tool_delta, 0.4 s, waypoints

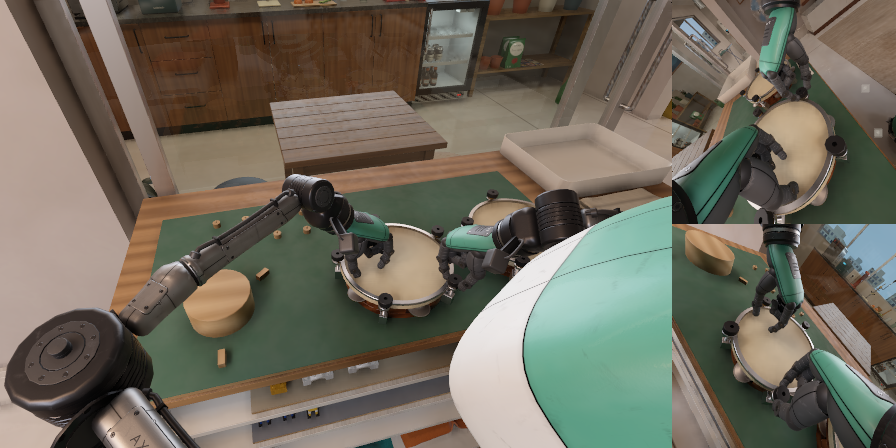R 208 488 429, 0 100 0, -62 0 79, 8, tips 14 32 124, 15 65 125, 7 45 63, -10 43 56, -22 42 51. L 56 497 468, 0 100 1, -91 1 -41, 21, tips 15 -23 124, 15 -74 126, 6 -43 74, -10 -40 66, -21 -39 60. Base. Camera 569, -1 64 77, 100 1 0

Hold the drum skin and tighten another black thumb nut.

R499501503501501501504t499496500i500503500m500499501r500500500l500500500 L499502518499501500515t501513501i499494501m500500500r500500500l500500500 B500500500
